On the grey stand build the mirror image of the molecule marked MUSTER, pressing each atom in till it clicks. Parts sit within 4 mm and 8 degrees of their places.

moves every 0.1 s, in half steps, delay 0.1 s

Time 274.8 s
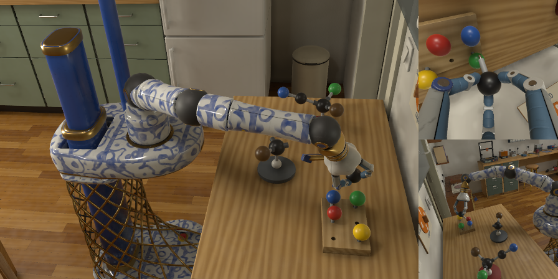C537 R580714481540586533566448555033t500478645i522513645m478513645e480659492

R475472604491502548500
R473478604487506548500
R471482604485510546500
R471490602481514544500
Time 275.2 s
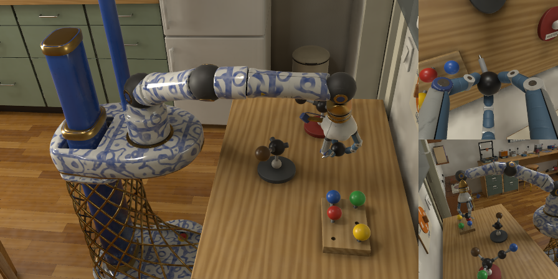C537 R575709503509596527581477555033t500478645i522513645m478513645e489650504

R471498598479516544500e545494563
R471508586477518542500e547512557
R469520572477522540500
R471526554480520534500
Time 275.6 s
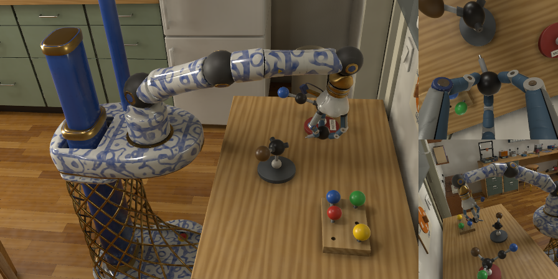C537 R569709522481597513589512545033t500478645i522513645m478513645e498647517

R478524532486516524500
R486518512492510514500
R494508502496504506500
R498502500
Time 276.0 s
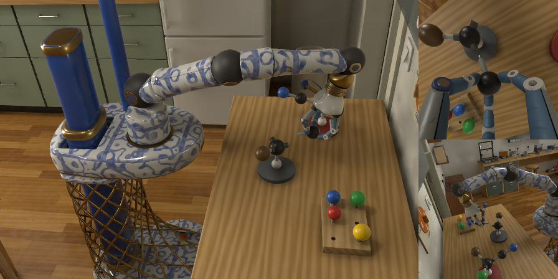C537 R564714528466594507589530534033t500478645i522513645m478513645e504650523

hold
hold
R496510500498496498500
R490522498496492494500
R486526496496490494500e482490472
